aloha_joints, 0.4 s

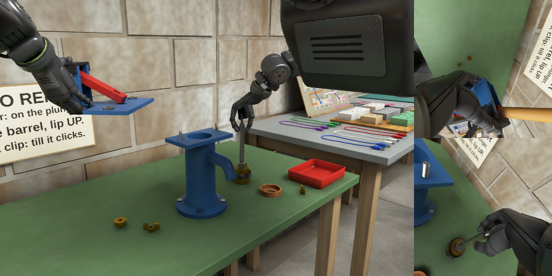R joints 75 47 -100 103 46 -45 50, 540 -141 178, -2 -1 -100, 91 41 -2, 19, tips 13 24 104, 21 55 105, 5 55 105, -8 34 52, -18 33 46. L joints 97 89 -108 109 119 -38 144, 517 333 349, 75 -66 -7, 12 3 99, 81, tips 13 10 103, 19 -95 102, 4 -94 105, -9 -96 100, -24 -82 89. Torso joints 800. Base. Camera -193 462 414, 81 -52 -27, -55 -84 -2
[1.694, 1.545, -1.882, 1.905, 2.069, -0.656, 2.519, 1.00, 0.013, 0.010, 0.103, 0.019, -0.095, 0.102, 0.004, -0.094, 0.105, -0.009, -0.096, 0.100, -0.024, -0.082, 0.089, 1.307, 0.817, -1.743, 1.792, 0.811, -0.787, 0.876, 0.23, 0.013, 0.024, 0.104, 0.021, 0.055, 0.105, 0.005, 0.055, 0.105, -0.008, 0.034, 0.052, -0.018, 0.033, 0.046, 0.800, 0.000, 0.000, 0.000]

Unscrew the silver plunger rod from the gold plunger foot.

[1.697, 1.548, -1.878, 1.905, 2.094, -0.667, 2.518, 0.96, 0.016, -0.033, 0.103, 0.016, -0.048, 0.106, 0.004, -0.062, 0.105, -0.010, -0.074, 0.105, -0.024, -0.082, 0.089, 1.203, 0.730, -1.626, 1.835, 0.563, -1.213, 1.455, 0.17, 0.012, 0.027, 0.105, 0.020, 0.051, 0.105, 0.005, 0.056, 0.106, -0.008, 0.034, 0.056, -0.018, 0.033, 0.050, 0.800, 0.000, 0.000, 0.000]
